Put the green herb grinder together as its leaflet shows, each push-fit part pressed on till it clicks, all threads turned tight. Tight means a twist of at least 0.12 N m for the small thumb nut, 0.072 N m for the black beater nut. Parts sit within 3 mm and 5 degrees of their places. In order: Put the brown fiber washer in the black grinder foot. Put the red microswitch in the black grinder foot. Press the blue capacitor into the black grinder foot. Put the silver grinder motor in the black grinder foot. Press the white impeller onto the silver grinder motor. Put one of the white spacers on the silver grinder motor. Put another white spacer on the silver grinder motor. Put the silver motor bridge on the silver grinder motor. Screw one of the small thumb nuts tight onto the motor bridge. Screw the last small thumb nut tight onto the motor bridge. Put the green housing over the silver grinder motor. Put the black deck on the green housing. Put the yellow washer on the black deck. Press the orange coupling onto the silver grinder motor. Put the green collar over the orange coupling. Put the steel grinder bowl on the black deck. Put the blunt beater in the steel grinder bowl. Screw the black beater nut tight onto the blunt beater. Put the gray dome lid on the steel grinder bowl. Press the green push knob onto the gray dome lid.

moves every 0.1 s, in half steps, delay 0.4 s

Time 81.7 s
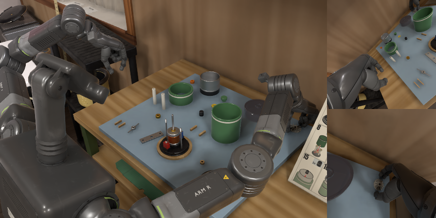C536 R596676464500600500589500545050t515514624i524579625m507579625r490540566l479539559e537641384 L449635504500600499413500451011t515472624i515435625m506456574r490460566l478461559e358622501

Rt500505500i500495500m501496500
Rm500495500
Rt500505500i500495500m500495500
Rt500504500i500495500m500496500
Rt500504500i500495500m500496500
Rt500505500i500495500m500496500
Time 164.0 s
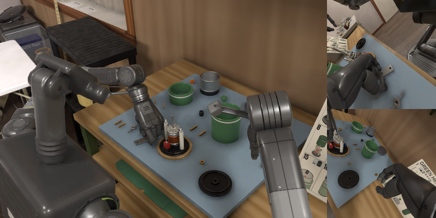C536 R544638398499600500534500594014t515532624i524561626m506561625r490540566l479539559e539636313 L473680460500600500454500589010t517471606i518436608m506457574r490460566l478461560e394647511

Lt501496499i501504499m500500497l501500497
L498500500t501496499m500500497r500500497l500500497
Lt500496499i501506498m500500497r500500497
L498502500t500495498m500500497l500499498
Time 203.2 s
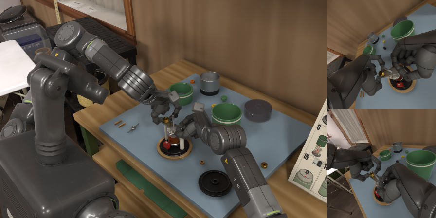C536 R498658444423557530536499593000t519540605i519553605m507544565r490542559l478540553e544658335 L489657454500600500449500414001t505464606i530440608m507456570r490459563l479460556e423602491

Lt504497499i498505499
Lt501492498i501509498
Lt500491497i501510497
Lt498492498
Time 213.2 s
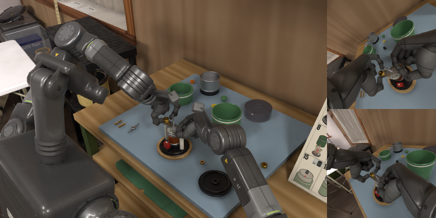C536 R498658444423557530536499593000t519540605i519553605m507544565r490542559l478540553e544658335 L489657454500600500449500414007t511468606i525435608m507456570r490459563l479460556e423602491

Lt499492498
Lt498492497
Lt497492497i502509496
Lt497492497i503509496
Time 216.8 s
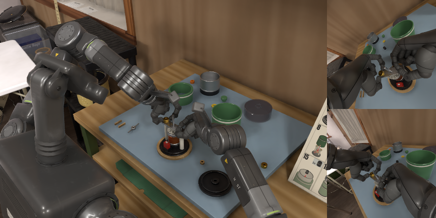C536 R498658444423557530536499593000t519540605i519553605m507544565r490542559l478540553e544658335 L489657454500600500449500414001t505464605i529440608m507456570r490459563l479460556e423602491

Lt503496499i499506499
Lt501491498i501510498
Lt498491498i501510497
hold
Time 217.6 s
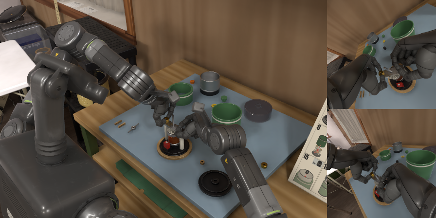C536 R498658444423557530536499593000t519540605i519553605m507544565r490542559l478540553e544658335 L490657454500600500449500414005t518466606i518438608m507456570r490459563l479460556e423602491

Lt497490497i503510496
Li502510496
Lt499489496
Lt497498499i502503499
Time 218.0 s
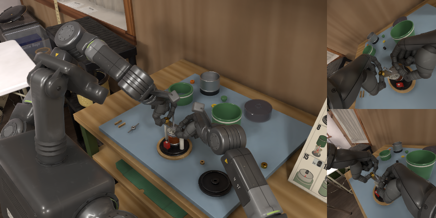C536 R498658444423557530536499593000t519540605i519553605m507544565r490542559l478540553e544658335 L490657454500600500449500414003t514465606i521438609m507456570r490459563l479460556e423602491

Lt496500499i503500499
Lt495502499i503498499
Lt498504500i502497500
Lt504504500i497495500
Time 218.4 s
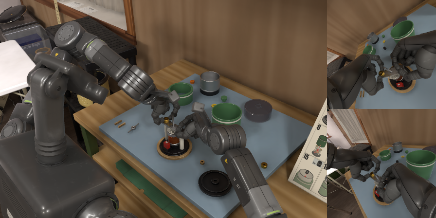C536 R498658444423557530536499593000t519540605i519553605m507544565r490542559l478540553e544658335 L490656454500600500449500414000t509463606i526441609m507456570r490459563l479460556e423602491

Lt510504500i492494500
Lt513503500i489496500
Lt509501500i492499500
Lt505498499i497504499
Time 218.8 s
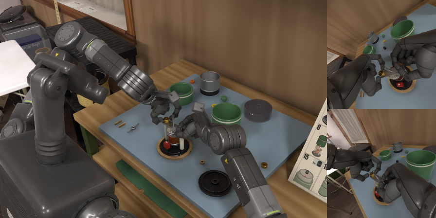C536 R498658444423557530536499593000t519540605i519553605m507544565r490542559l478540553e544658335 L489657454500600500449500414002t504465605i529439608m507456570r490459563l479460556e423602491

Lt501493498i500509498
Lt500491497i501510497
Lt498492498
L498500500i501508497
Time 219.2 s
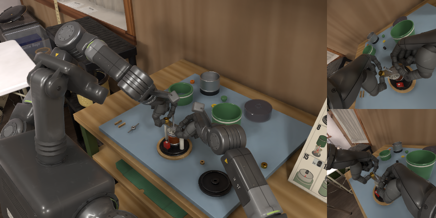C536 R498658444423557530536499593000t519540605i519553605m507544565r490542559l478540553e544658335 L489657454500600500449500414008t518468605i518434608m507456570r490459563l479460556e423602491

Lt498492497i503509496
Lt497492497
Lt497491497i504510496
Lt497491497i503510496
Lt498490497i502510496
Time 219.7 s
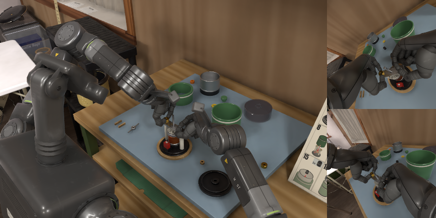C536 R498658444423557530536499593000t519540605i519553605m507544565r490542559l478540553e544658335 L490657454500600500449500414004t517466606i518437608m507456570r490459563l479460556e423602491

Lt499490497i500510496
Lt500490497
Lt497499499i502501499
Lt496502500i503498500
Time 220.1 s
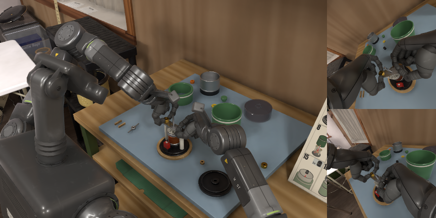C536 R498658444423557530536499593000t519540605i519553605m507544565r490542559l478540553e544658335 L490657454500600500449500414002t512465606i524439608m507456570r490459563l479460556e423602491

Lt496503500i503497500
Lt501504500i500496500
Lt507504500i493495500
Lt512504500i489495500
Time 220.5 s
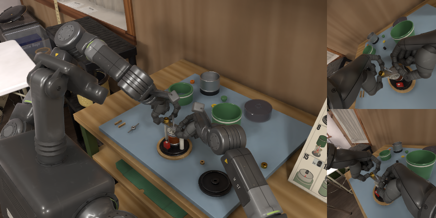C536 R498658444423557530536499593000t519540605i519553605m507544565r490542559l478540553e544658335 L490657454500600500449500414000t508463606i527442608m507456570r490459563l479460556e423602491

Lt511503500i490497500
Lt507499499i495502499
Lt502495498i499507498
Lt500491497i501510497
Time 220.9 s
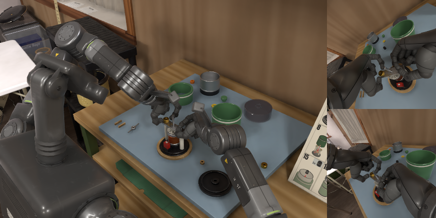C536 R498658444423557530536499593000t519540605i519553605m507544565r490542559l478540553e544658335 L489657454500600500449500414007t510467606i525436608m507456570r490459563l479460556e423602491

Lt499492498i502509497
Lt498492498
hold
Lt497492497i502509496
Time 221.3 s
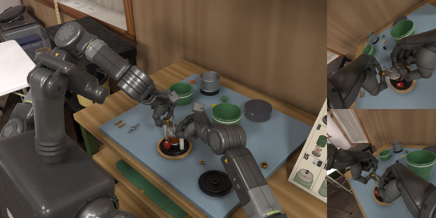C536 R498658444423557530536499593000t519540605i519553605m507544565r490542559l478540553e544658335 L489657454500600500449500414005t518466605i518438607m507456570r490459563l479460556e423602491

Lt497492497i503509496
Lt496491497i503510496
Lt497490497i502510496
Li501511496
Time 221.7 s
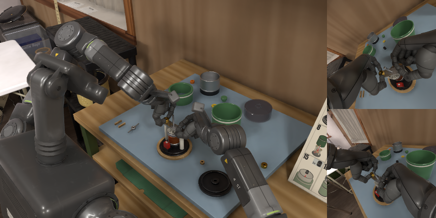C536 R498658444423557530536499593000t519540605i519553605m507544565r490542559l478540553e544658335 L489657454500600500449500414004t517465606i519438608m507456570r490459563l479460556e423602491

Lt500490497
Lt497498499i502503499
Lt496501499i503500499
Lt496502500i504498500
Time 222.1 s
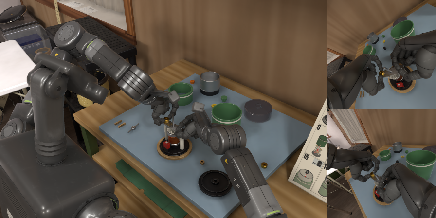C536 R498658444423557530536499593000t519540605i519553605m507544565r490542559l478540553e544658335 L490657454500600500449500414002t510464606i524439609m507456570r490459563l479460556e423602491

Lt499504500i502496500
Lt505504500i496495500
Lt510504500i490495500
Lt512503500i489496500
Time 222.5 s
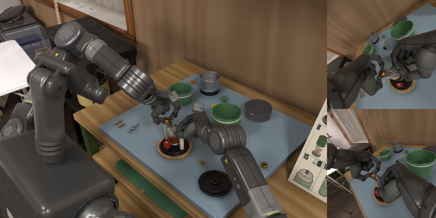C536 R498658444423557530536499593000t519540605i519553605m507544565r490542559l478540553e544658335 L490657454500600500449500414000t507463606i528441608m507456570r490459563l479460556e423602491

Lt509501500i493500500
Lt504497499i497505499
Lt501492498i500509498
Lt500491497i501510497
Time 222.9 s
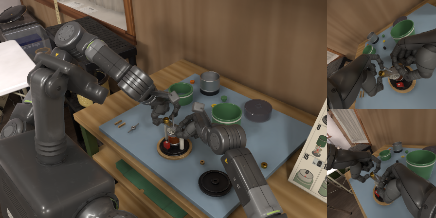C536 R498658444423557530536499593000t519540605i519553605m507544565r490542559l478540553e544658335 L489657454500600500449500414008t512468606i522435608m507456570r490459563l479460556e423602491

Lt499492498i502508497
Lt498492497i502508496
Lt497492497
Lt497492497i503509496
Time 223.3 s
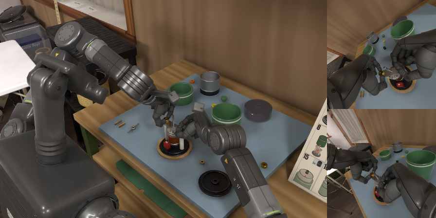C536 R498658444423557530536499593000t519540605i519553605m507544565r490542559l478540553e544658335 L489657454500600500449500414005t518466605i518438608m507456570r490459563l479460556e423602491

Lt497491497
Lt497491497i503510496
Lt498490497i502511496
hold
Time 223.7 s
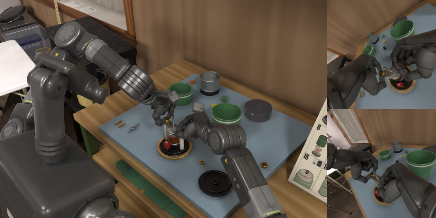C536 R498658444423557530536499593000t519540605i519553605m507544565r490542559l478540553e544658335 L490657454500600500449500414004t516465606i519438609m507456570r490459563l479460556e423602491

Lt501490496
Lt496499499i502501499
Lt495502499i503498499
hold
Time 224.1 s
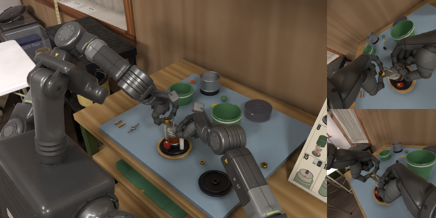C536 R498658444423557530536499593000t519540605i519553605m507544565r490542559l478540553e544658335 L490657454500600500449500414001t510464607i526440609m507456570r490459563l479460556e423602491

Lt502504500i498495500
Lt509504500i493494500
Lt513504500i489495500
Lt510502500i491498500
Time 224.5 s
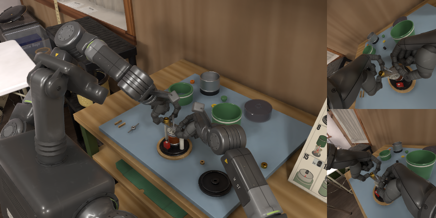C536 R498658444423557530536499593000t519540605i519553605m507544565r490542559l478540553e544658335 L489657454500600500449500414001t505464606i529440608m507456570r490459563l479460556e423602491

Lt506499499i496503499
Lt502494498i500508498
Lt501491497i502511497
Lt498492498
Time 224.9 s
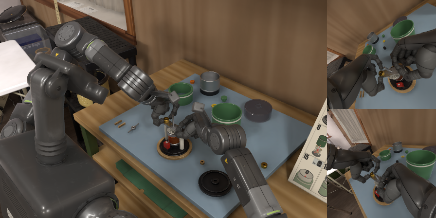C536 R498658444423557530536499593000t519540605i519553605m507544565r490542559l478540553e544658335 L489657454500600500449500414009t515468606i520434608m507456570r490459563l479460556e423602491

hold
Lt498492497
Lt498492497i502509496
Lt497491497i503509496
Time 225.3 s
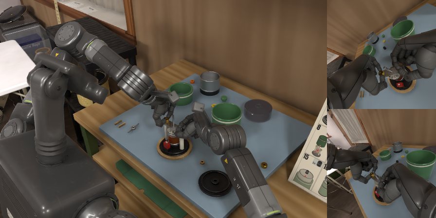C536 R498658444423557530536499593000t519540605i519553605m507544565r490542559l478540553e544658335 L489657454500600500449500414005t519467605i518438608m507456570r490459563l479460556e423602491

Lt497491497i503510496
Lt497490497i502510496
Lt498489497i501510496
Li500510496
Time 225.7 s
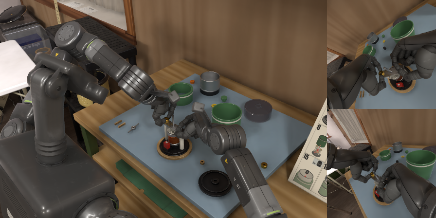C536 R498658444423557530536499593000t519540605i519553605m507544565r490542559l478540553e544658335 L490657454500600500449500414004t515465606i520438608m507456570r490459563l479460556e423602491

Lt497498499i503502499
Lt496501500i503499500
Lt496503500i503497500
Lt500504500i500496500
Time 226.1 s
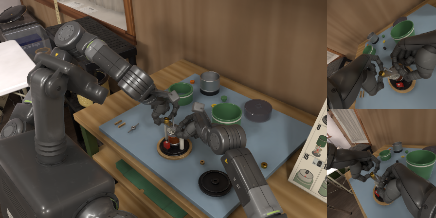C536 R498658444423557530536499593000t519540605i519553605m507544565r490542559l478540553e544658335 L490657454500600500449500414000t509463606i526440609m507456570r490459563l479460556e423602491

Lt506505500i495495500
Lt512504500i490495500
Lt512503500i490496500
Lt508500499i494501499
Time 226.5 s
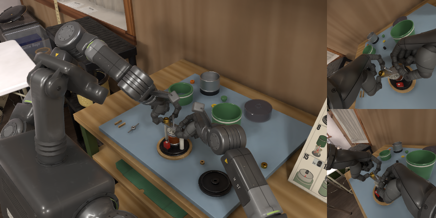C536 R498658444423557530536499593000t519540605i519553605m507544565r490542559l478540553e544658335 L489657454500600500449500414001t505464606i529440608m507456570r490459563l479460556e423602491

Lt503496498i498506498
Lt501491498i501510498
Lt498491498i501510497
hold
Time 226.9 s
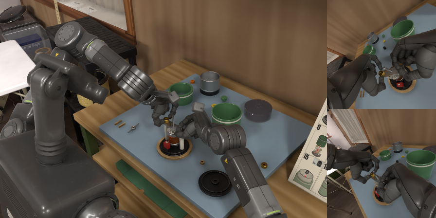C536 R498658444423557530536499593000t519540605i519553605m507544565r490542559l478540553e544658335 L489657454500600500449500414009t516469606i520434608m507456570r490459563l479460556e423602491

Lt498492497i502509496
Lt498492497i503509496
Lt497492497i503509496
Lt497491497i503510496
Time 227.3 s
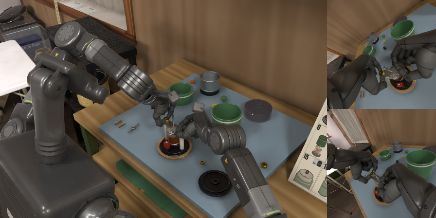C536 R498658444423557530536499593000t519540605i519553605m507544565r490542559l478540553e544658335 L490657454500600500449500414005t518466606i518438608m507456570r490459563l479460556e423602491

Lt497490497
Li502510496
Lt499489497i500510496
Lt496497499i502503499
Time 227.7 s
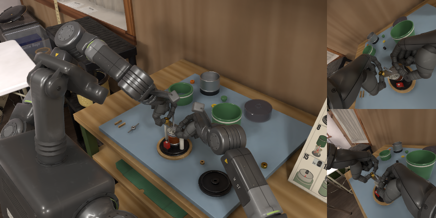C536 R498658444423557530536499593000t519540605i519553605m507544565r490542559l478540553e544658335 L490657454500600500449500414003t514465606i521438609m507456570r490459563l479460556e423602491

R500514498 Lt496500499i503500499
Lt495502499i503498499
Lt498504500i502497500
Lt504504500i497495500
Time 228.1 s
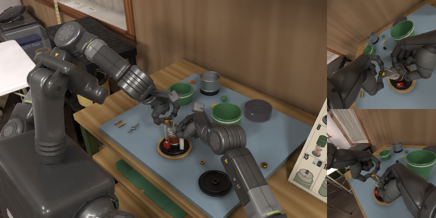C536 R498658444423557530536499593000t519540605i519553605m507544565r490542559l478540553e544658335 L490656454500600500449500414000t509463606i527441609m507456570r490459563l479460556e423602491

Lt510504500i492494500
Lt513503500i489496500
Li492499500
Lt505498499i497504499
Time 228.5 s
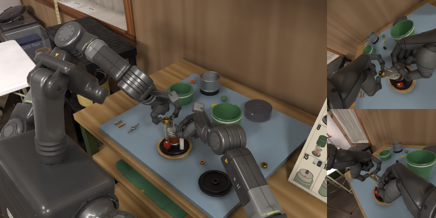C536 R498658444423557530536499593000t519540605i519553605m507544565r490542559l478540553e544658335 L489657454500600500449500414003t505465606i529439608m507456570r490459563l479460556e423602491

Lt501493498i500509498
Lt500490497i501510497
Lt498492498
Li501508497
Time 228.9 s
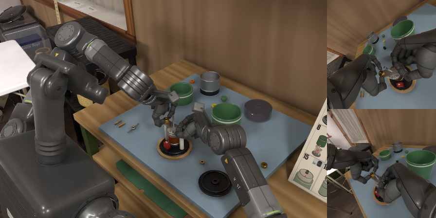C536 R498658444423557530536499593000t519540605i519553605m507544565r490542559l478540553e544658335 L489657454500600500449500414009t518469606i518435608m507456570r490459563l479460556e423602491

Lt498492497i503509496
Lt497492497
Lt497491497i504510496
Lt497491497
Lt498490497i502510496
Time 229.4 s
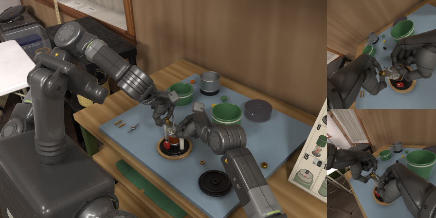C536 R498658444423557530536499593000t519540605i519553605m507544565r490542559l478540553e544658335 L489657454500600500449500414004t517466606i518438608m507456570r490459563l479460556e423602491

Lt499490497i500510496
Li499510496
Lt496499499i502502499
Lt495502499i503498499
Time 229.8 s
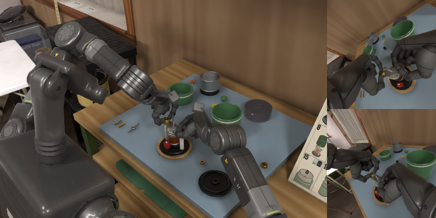C536 R498658444423557530536499593000t519540605i519553605m507544565r490542559l478540553e544658335 L490657454500600500449500414002t512465606i523439609m507456570r490459563l479460556e423602491

hold
Lt501504500i499495500
Lt508504500i494495500
Lt513504500i490495500
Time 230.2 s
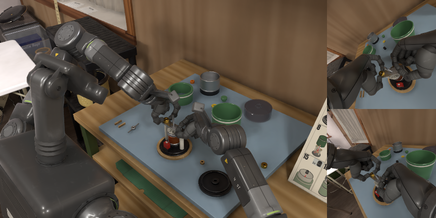C536 R498658444423557530536499593000t519540605i519553605m507544565r490542559l478540553e544658335 L490657454500600500449500414000t508463606i527442608m507456570r490459563l479460556e423602491

Lt512503500i491497500
Lt507499500i495502500
Lt502495499i499507499
Lt500491498i501510498
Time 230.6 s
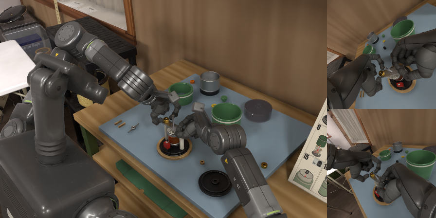C536 R498658444423557530536499593000t519540605i519553605m507544565r490542559l478540553e544658335 L489657454500600500449500414005t508466605i527437608m507456570r490459563l479460556e423602491

Lt498492498i501509497
hold
Lt498492497i502508496
Lt497492497i503509496
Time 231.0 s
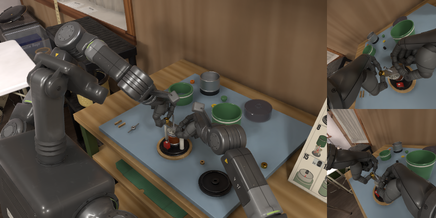C536 R498658444423557530536499593000t519540605i519553605m507544565r490542559l478540553e544658335 L489657454500600500449500414005t519466605i518438608m507456570r490459563l479460556e423602491

Lt497492497i504509496
Lt496491497i503510496
Lt497490496i502510495
Lt498490496i501511495
